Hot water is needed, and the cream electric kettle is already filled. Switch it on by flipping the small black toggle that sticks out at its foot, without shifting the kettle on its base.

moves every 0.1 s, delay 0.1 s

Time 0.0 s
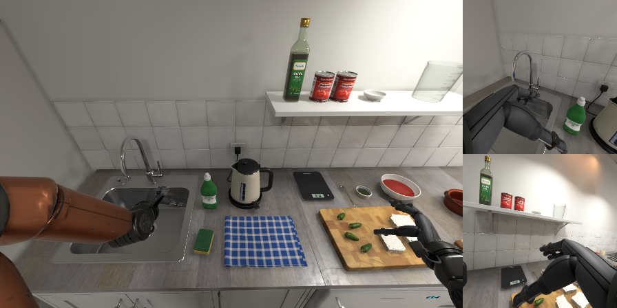C536 R605607332466560572567462564081t513490603i518589604m503590605r489590602e578527251 L451619360553563557575498433081t513510603i518411604m503411605r489410602e437528275

hold
Rt506503501i500503499m500501500
Rt531522501i501508497m500508499r500503499
Rt548548489i503521488m500521494r499511496
Rt542569472i504526481m500528489r497523487
Rt509574461i504522481m500525486r496526483
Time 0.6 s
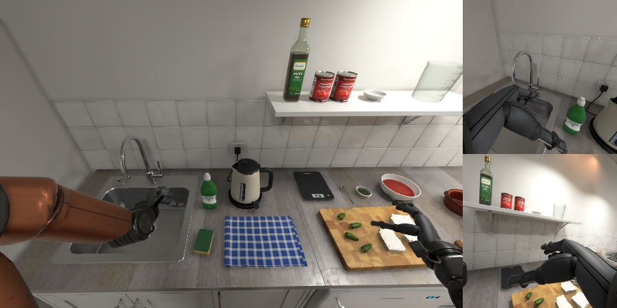C536 R605607332466560572567462564076t543510604i519598600m503599604r489594601e578527251 L451619360553563557575498433081t513510603i518411604m503411605r489410602e437528275

Rt488552469i502512488m500518487
Rt482527485i501504496m501508493
Rt490508496i499500500m500501499r500503497
Rt495495505i494480515m500479513r500492507
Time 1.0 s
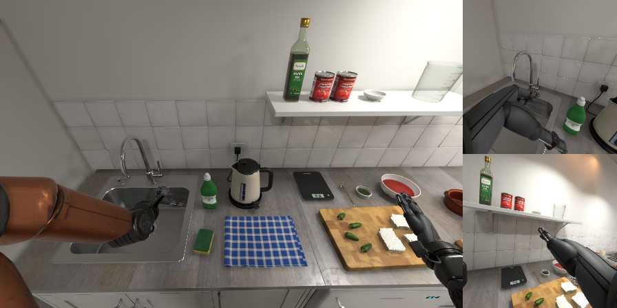C536 R605607332466560572567462564027t554582565i522617586m503627588r485620584e578527251 L451619360553563557575498433081t513510603i518411604m503411605r489410602e437528275

Rt493483510i492451523m500435512r502454518
Rt485471509i494433517m501420485r505422498
Rt475464500i498448505m502438463r506428464
Rt477469496i500472498r504461458
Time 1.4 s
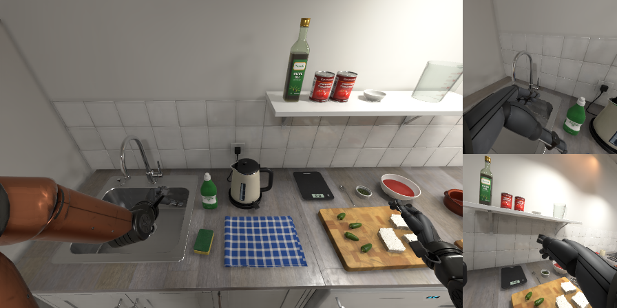C536 R605607332466560572567462564000t542569574i514573608m503563600r488572601e578527251 L451619360553563557575498433081t513510603i518411604m503411605r489410602e437528275

Rt484480494
Rt493492497i500496499m500498494r500499493
Rt497498498i500498500m500499495r500500495
R495503504500499498500t498498499i501495499m500500496
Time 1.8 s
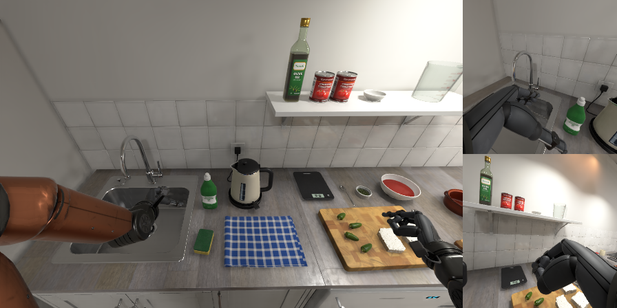C536 R605607332466560572567462564000t520539569i514545606m505537566r492533559e578527251 L451619360553563557575498433081t513510603i518411604m503411605r489410602e437528275

R487509511500497495500
R477517519500495493500i500497499
R470523525500494492500
R466526529500494491500
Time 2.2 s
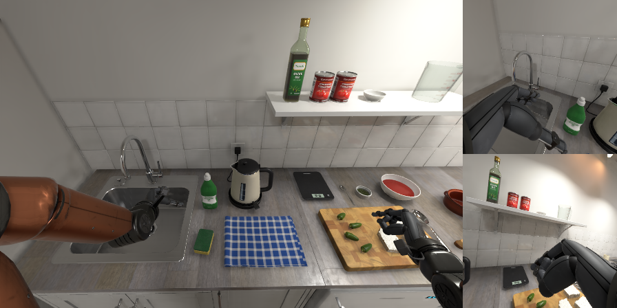C536 R600610337467563571562458566000t518537568i515540605m505537562r492533556e581529255 L451619361553563557575498433081t513510603i518411604m503411605r489410602e437528275

R464527530500493491500
R465527530500493491500
R465527530501494490500
R465527529501494490500
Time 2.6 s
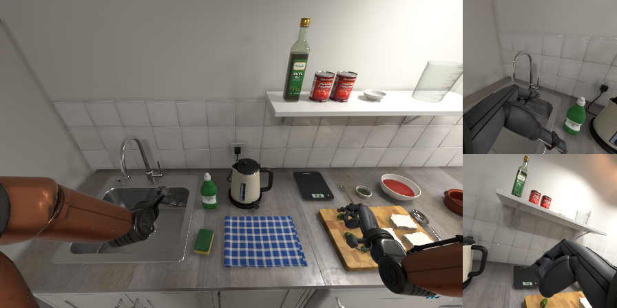C536 R585622349469567567549450572000t518537568i514540605m505537562r492533555e587536271 L451619360553563557575498433081t513510603i518411604m503411605r489410602e437528275

R466528529500494491500
R466527530500494491500
R466528530500494491500
R466528530500493491500
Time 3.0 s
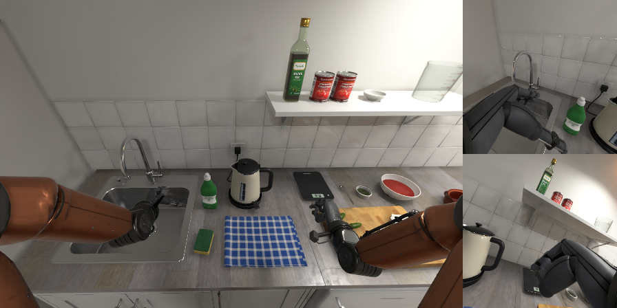C536 R571635362473571565535444575000t518537568i514540605m505537562r492533555e588547289 L451619360553563557575498433081t513510603i518411604m503411605r489410602e437528275

R467528530500493490500
R468528530500494490500
R468529530500494491500
R469530530500494491500
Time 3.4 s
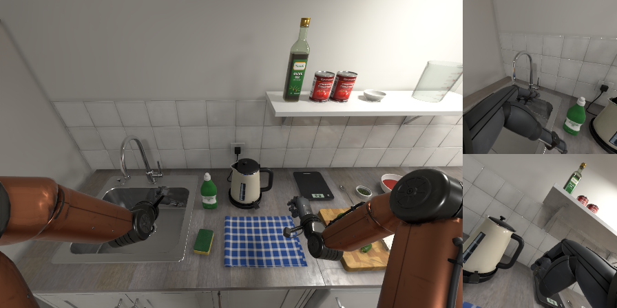C536 R556647375477574563519440578000t518537568i514540605m505537562r492533555e582559305 L451619360553563557575498433081t513510603i518411604m503411605r489410602e437528275

R470530530501494491500
R471531530501494491500
R472532531500493490500
R476531529500494491500
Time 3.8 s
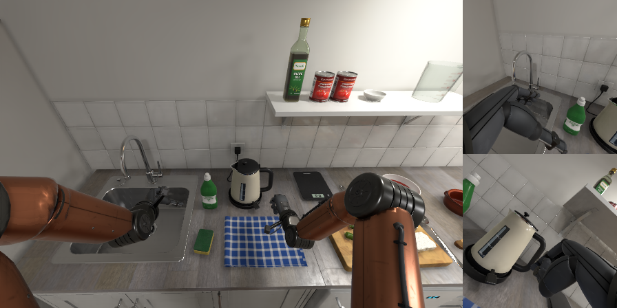C536 R543661388481577561503438579000t518537568i514540605m505537562r492533555e573572317 L451619360553563557575498433081t513510603i518411604m503411605r489410602e437528275

R481528526500495492500
R487523521500495492500
R492517515500495493500
R497511508500497496500
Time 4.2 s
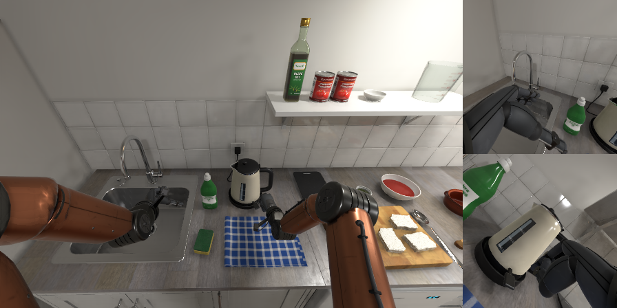C536 R535674400486579560488439578000t518537568i514540605m505537562r492533555e564585324 L451619360553563557575498433081t513510603i518411604m503411605r489410602e437528275

hold
hold
R500499500
hold
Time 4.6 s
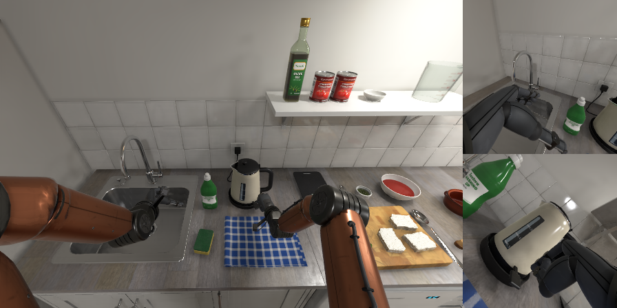C536 R534677402487580559484440578000t518537568i514540605m505537562r492533555e562587325 L451619360553563557575498433081t513510603i518411604m503411605r489410602e437528275

R499501500
R499506502
R499512503
R499515502
R500514501
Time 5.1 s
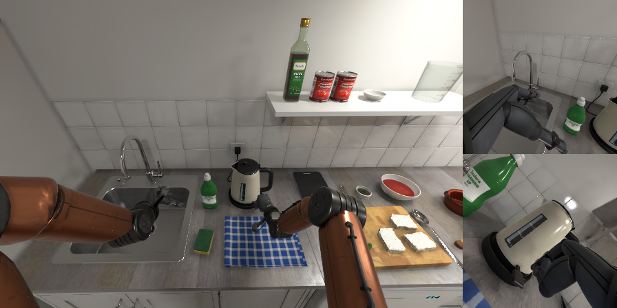C536 R534679403487580559484440578000t518537568i514540605m505537562r492533555e562590325 L451619361553563557575498433081t513510603i518411604m503411605r489410602e437528275

R500512500
R500509500
R500507500
R500506500
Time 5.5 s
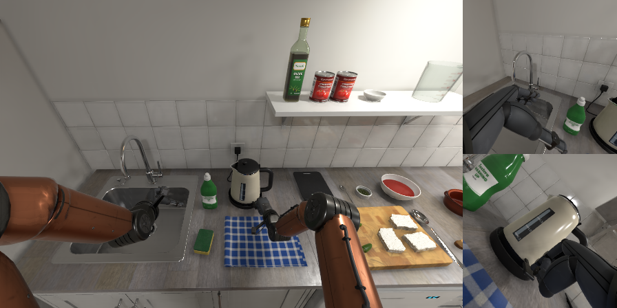C536 R533685403487580559484440578000t518537568i514540605m505537562r492533555e561596326 L451619360553563557575498433081t513510603i518411604m503411605r489410602e437528275

R500506500
R500506499
hold
R500500500
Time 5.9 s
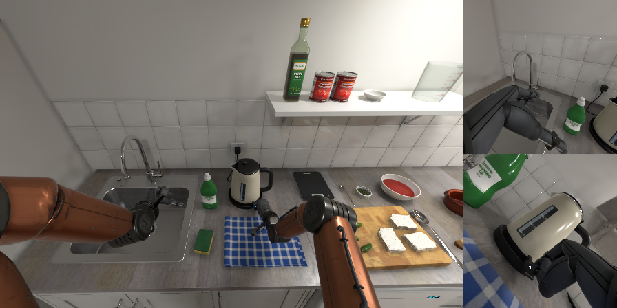C536 R534687403487580559484440578000t518537568i514540605m505537562r492533555e561598326 L451619361553563557575498433081t513510603i518411604m503411605r489410602e437528275

hold
hold
R500490498
R501480495
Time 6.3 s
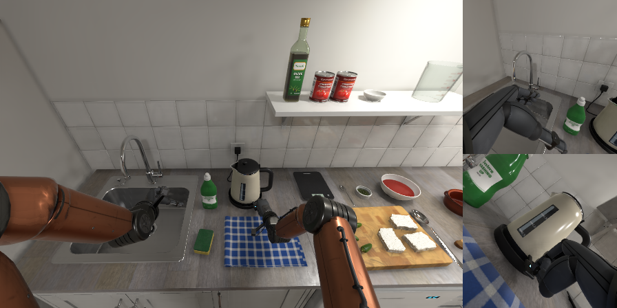C536 R534687403487580559484440578000t518537568i514540605m505537562r492533555e561598326 L451619361553563557575498433081t513510603i518411604m503411605r489410602e437528275

R503470488 L500499499
R506465480
R508466473
R509470469
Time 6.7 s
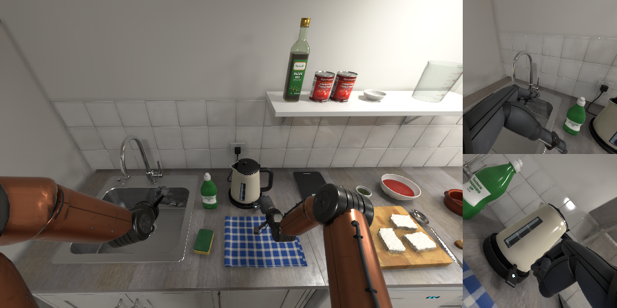C536 R535674397487579559484439578000t518537568i514540605m505537562r492533555e564586324 L451619360553563557575498433081t513510603i518411604m503411605r489410602e437528275

R509474467
R509478468
R508483473
R506488480
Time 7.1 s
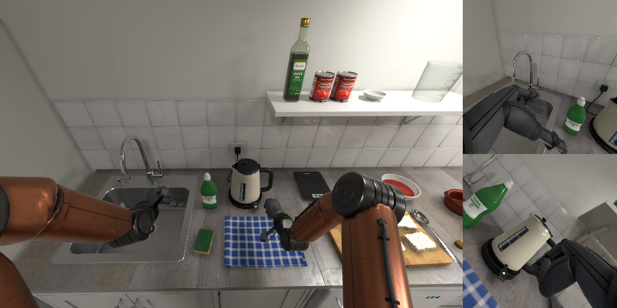C536 R539663383487580559484439578000t518537568i514540605m505537562r492533555e569572319 L451619360553563557574498433081t513510603i518411604m503411605r489410602e437528275

R503494489
hold
hold
hold
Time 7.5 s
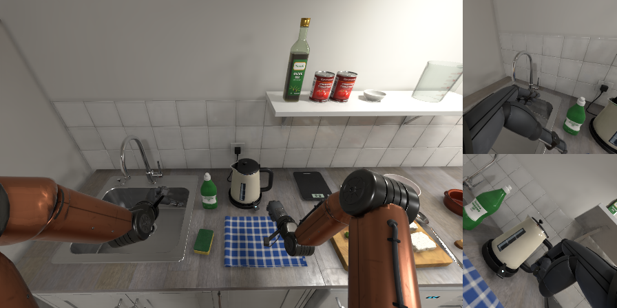C536 R540661379487580559484439578000t518537568i514540605m505537562r492533555e570568316 L451619360553563557575498433081t513510603i518411604m503411605r489410602e437528275

hold
R500500499
hold
hold
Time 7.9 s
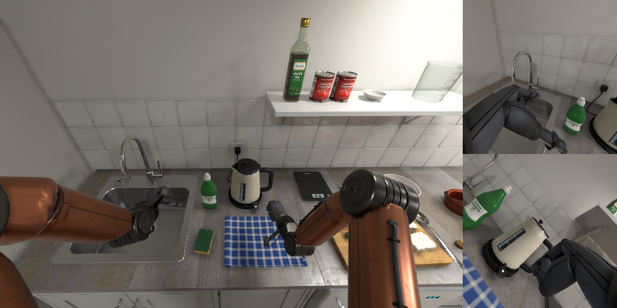C536 R540661379487580559484439578000t518537568i514540605m505537562r492533555e570568316 L451619360553563557575498433081t513510603i518411604m503411605r489410602e437528275

hold
hold
hold
hold
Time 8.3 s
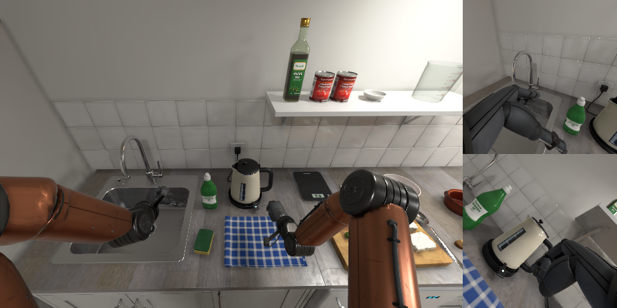C536 R540661379487580559484439578000t518537568i514540605m505537562r492533555e570568316 L451619360553563557575498433081t513510603i518411604m503411605r489410602e437528275

done
